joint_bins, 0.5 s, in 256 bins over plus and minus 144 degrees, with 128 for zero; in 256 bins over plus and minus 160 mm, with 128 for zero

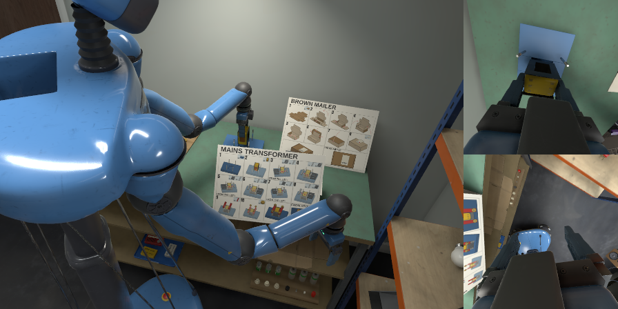R joints 3 27 81 0 -108 -3, 591 -241 981, 0 0 -100, 0 -100 0, 94. L joints 25 37 66 2 -99 -61, 607 459 988, 7 0 -100, -59 -81 -4, 63. Torso joints 784. Base. Camera 34 -693 1936, 31 69 -65, 92 -38 4

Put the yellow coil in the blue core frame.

128 128 128 128 128 128 255 128 128 125 128 131 128 143 128 128 128 128
